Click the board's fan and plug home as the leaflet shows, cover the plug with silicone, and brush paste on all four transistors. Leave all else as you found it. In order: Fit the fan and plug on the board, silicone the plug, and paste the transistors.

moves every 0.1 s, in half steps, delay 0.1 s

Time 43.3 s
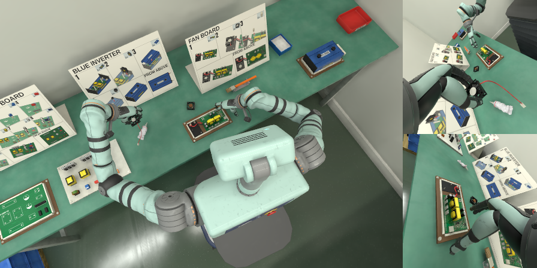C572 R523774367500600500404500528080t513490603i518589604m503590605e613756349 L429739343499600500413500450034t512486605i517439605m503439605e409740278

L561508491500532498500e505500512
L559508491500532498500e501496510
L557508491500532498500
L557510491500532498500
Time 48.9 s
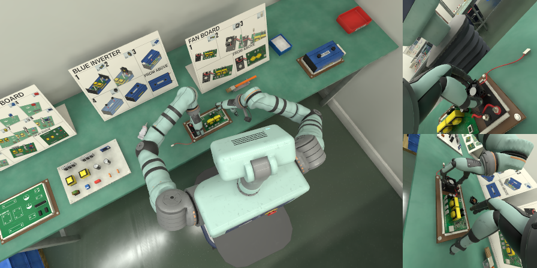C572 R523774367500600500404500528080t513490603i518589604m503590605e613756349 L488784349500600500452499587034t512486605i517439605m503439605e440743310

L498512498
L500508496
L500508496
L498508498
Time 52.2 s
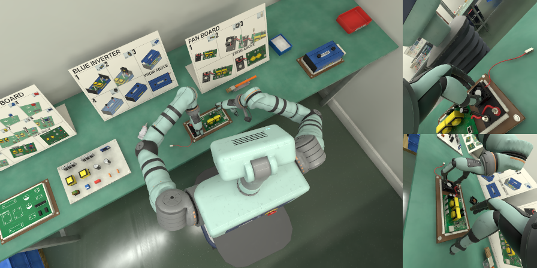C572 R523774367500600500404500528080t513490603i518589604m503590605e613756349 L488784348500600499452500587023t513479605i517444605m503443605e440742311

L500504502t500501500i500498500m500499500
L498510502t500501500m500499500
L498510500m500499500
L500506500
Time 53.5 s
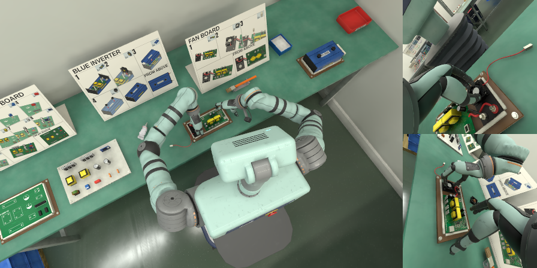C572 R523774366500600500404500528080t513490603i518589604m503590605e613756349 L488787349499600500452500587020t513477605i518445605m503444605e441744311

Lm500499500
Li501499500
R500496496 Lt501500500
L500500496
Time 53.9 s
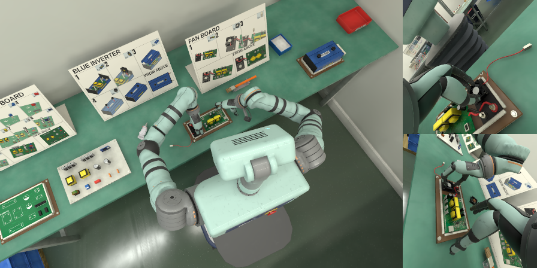C572 R523774367500600500404500528080t513490603i518589604m503590605e613756349 L488787350499600500452500588022t512478605i518443606m503443605e441743311

L500496496
L498486498i500499500
L496476498
L496472496i499500500
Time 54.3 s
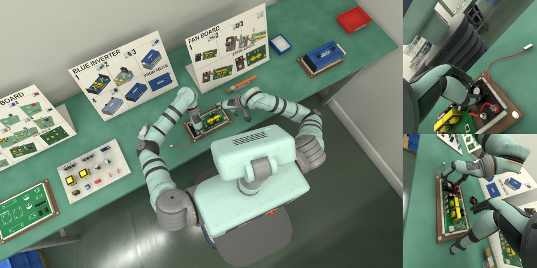C572 R523774367500600500404500528080t513490603i518589604m503590605e613756349 L488785349499600500452500587022t513478605i518443605m503443605e440742311

L498476496
L500484496
hold
hold
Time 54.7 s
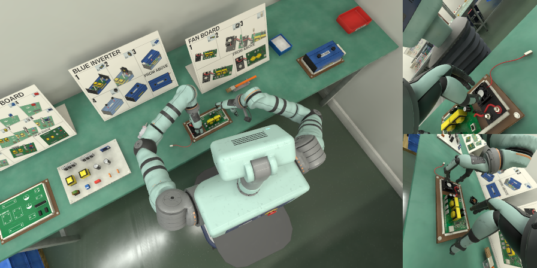C572 R523774367500600500404500528080t513490603i518589604m503590605e613756349 L487781349499600500452499588022t513478605i517443605m503443605e439740312

hold
Lt500501500i500498500m500501500
Lt500508501i500490502m500508495
Lt500520501i498478501m501516480
Lt500528499i496474499m502519465
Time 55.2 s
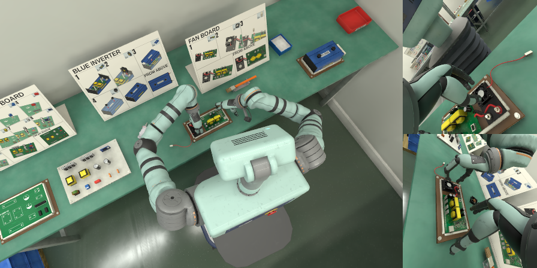C572 R523774367500600500404500528080t513490603i518589604m503590605e613756349 L487781349499600500452500587027t513482605i517437607m503449602e439740312

Lt500525497i496478496m501511468
Lt500515497i498488497
Li499496498m501501492
Lm500500495
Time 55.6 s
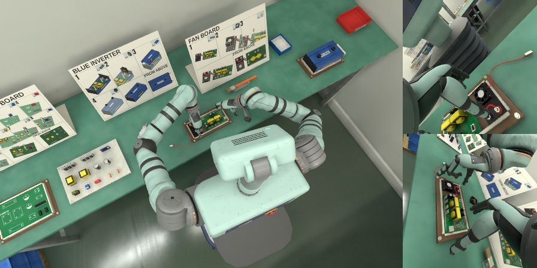C572 R523774367500600500404500528080t513490603i518589604m503590605e613756349 L487781349499600500452500587059t512510603i514412604m505464566e439740312

hold
hold
L496496496502490498500t500492500i499508499
L492494494504478496500t500487497i499516491
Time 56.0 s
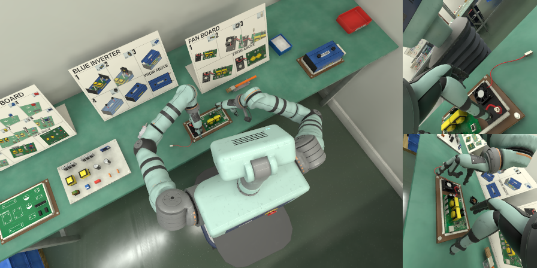C572 R523774367500600500404500528080t513490603i518589604m503590605e613756349 L487781349499600500451500587059t513510603i513412604m505463563e439740312

L488492491506470494500t500484490i500517488
L487492489506466494500t500487487i500512489
L489492487506466494500t500490490i501510495e478530459
L489492487508464494500t501490495i501510499
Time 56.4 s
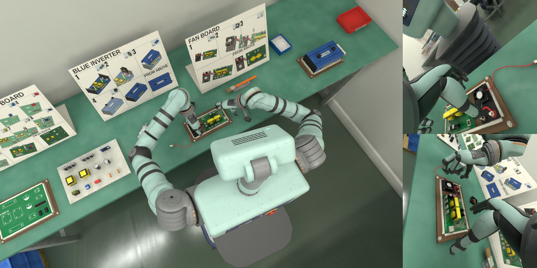C572 R523774367500600500404500528080t513490603i518589604m503590605e613756349 L485780347503600506429498571029t513490592i513434592m505463563e432746303

L489492489508464494500t501490499i501512500
L489490489506464492500t502488500i501505500
L489490489506464492500i501505500
L489492489508464494500t499502499i500502499m500500499
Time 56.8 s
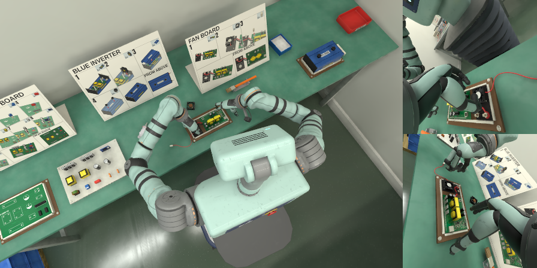C572 R523774367500600500404500528080t513490603i518589604m503590605e613756349 L483778346505599512414498551013t514479591i514443592m505464562e428750295

L489492489508466494500t499506500i500502500m501500500
L489492489508466494500t500501500e497530456
L489494489508464496500
L487496487508464498500t501496500
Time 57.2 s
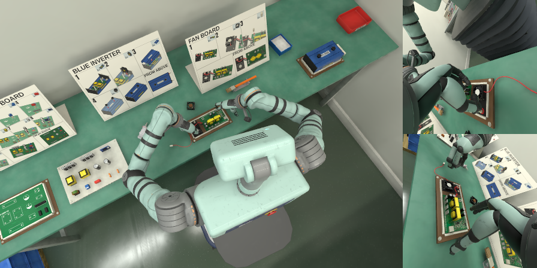C572 R523774367500600500404500528080t513490603i518589604m503590605e613756349 L480777344504598519404499526014t514481591i514445592m506464562e426756285

L485496487508464500500t500499499i500502499m499500500
L485496487510464501500t500495498i501506498m499500498
L485498485510464501500t500499500i500501500m499500500
L485498485510464503500t500496499i500503499m500500499e511524453
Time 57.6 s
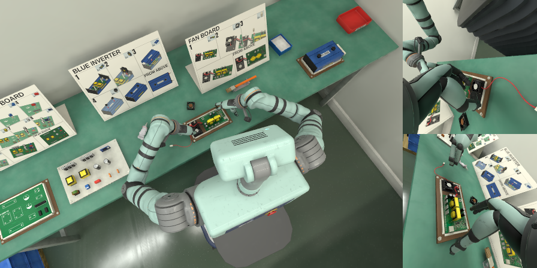C572 R523774367500600500404500528080t513490603i518589604m503590605e613756349 L476777342497596527400498495007t514476590i515448591m505464561e425762272

L485498487510466503500t500500501i499497501m500500501
L485498487510466503500
L485498487510464501500
L485498487510464501500i500499500
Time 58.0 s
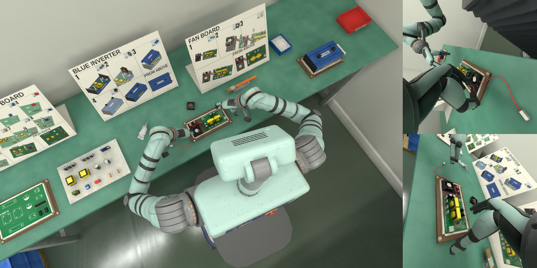C572 R523774367500600500404500528080t513490603i518589604m503590605e613756349 L473777340489594532404498471008t514476591i515446592m505464562e427765264

L487500487508464502500e524524463
L487500487508464504500e530524466
L487500489508464504500e530522470
L487500489508464506500e532522474
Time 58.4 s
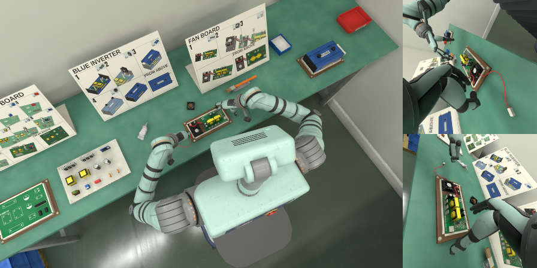C572 R523774367500600500404500528080t513490603i518589604m503590605e613756349 L469777337478592533416499446009t514476591i515445591m505464562e432770255

L489502489508464508500e535522478
L488502491506464508500e539520482
L488504491506466508500e541520486
L490504491506466508500e543520488
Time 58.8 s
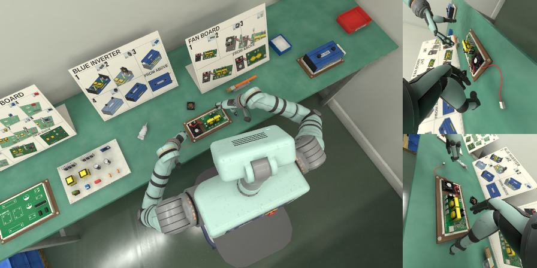C572 R523774367500600500404500528080t513490603i518589604m503590605e613756349 L465778335465589529434499425009t514476591i515445591m505464562e439775250

L490504493506464508500e545518491
L490502493506464508500e545516493
L488502491506464508500e542514494
L488504491505464510500e540512494
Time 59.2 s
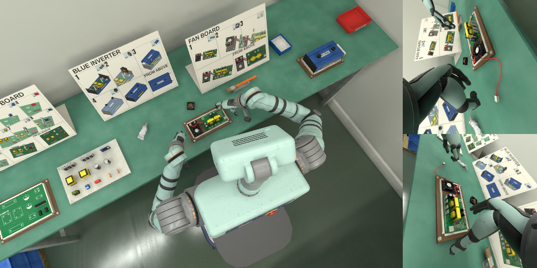C572 R523774367500600500404500528080t513490603i518589604m503590605e613756349 L462779334451585520460499408009t514476591i515445591m505464562e451780247

L490506493505466510500e536510498
L490510493504468508500
L490512495502472506500
L490512497502476506500
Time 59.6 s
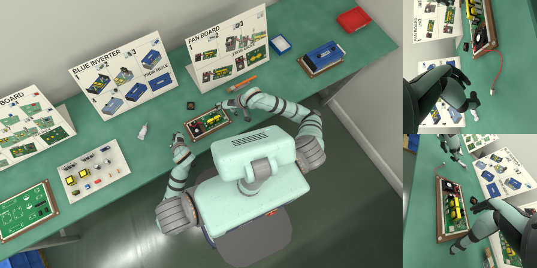C572 R523774367500600500404500528080t513490603i518589604m503590605e613756349 L460781332443582511481500402009t514476591i515445591m505464562e457781246

L490516497502478506500
L492518496500478506500
L492518496500478506500e506500508
L490518497502478506500e491498512
